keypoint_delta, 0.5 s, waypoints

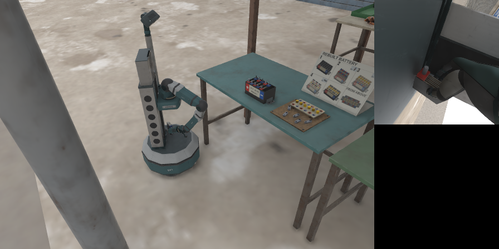R -300 1602 2026, -27 41 87, -96 0 -29, 22, tips 18 28 124, 21 65 125, 4 65 125. Base. Camera 1919, -5 61 79, 100 9 0

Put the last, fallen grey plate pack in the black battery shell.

R513478491499521486527525495t497527490i499481493m500490496 B500500500
